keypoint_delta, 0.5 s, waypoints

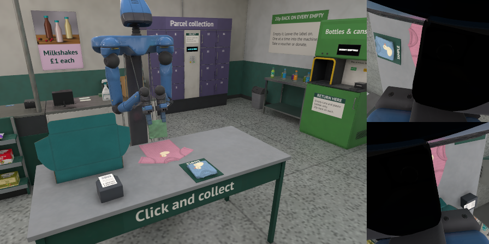R -245 596 1629, 16 95 -26, 42 -31 -85, 5. L -149 596 1678, 11 95 -28, -43 31 85, 4. Base. Camera 830, 0 34 94, 100 1 0

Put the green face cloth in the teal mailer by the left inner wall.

R501500500502499496498502503 L501500500502499496498502503 B499369501
